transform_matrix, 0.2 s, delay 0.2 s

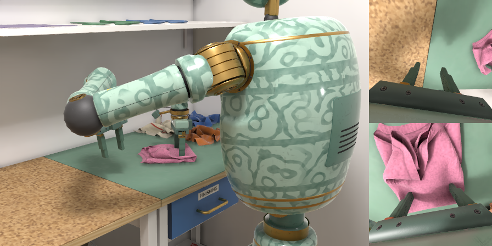R 498 -119 824, 1 0 -100, 78 -63 1, 90. L 472 217 910, 0 -18 -98, -5 -98 18, 51. Base. Camera -518 1054 1312, 63 -74 -24, -76 -65 0
right matrix: 0.627 0.779 0.006 0.498 0.779 -0.627 -0.004 -0.119 0.001 0.007 -1.000 0.824; gripper: 0.090
left matrix: 0.999 -0.054 -0.002 0.472 -0.054 -0.983 -0.178 0.217 0.007 0.177 -0.984 0.910; gripper: 0.051
base: 0.000 0.000 0.000

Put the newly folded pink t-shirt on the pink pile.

right matrix: 0.759 0.651 0.000 0.466 0.651 -0.759 -0.007 -0.150 -0.004 0.006 -1.000 0.823
left matrix: 0.999 -0.054 -0.002 0.472 -0.054 -0.983 -0.177 0.217 0.007 0.176 -0.984 0.910
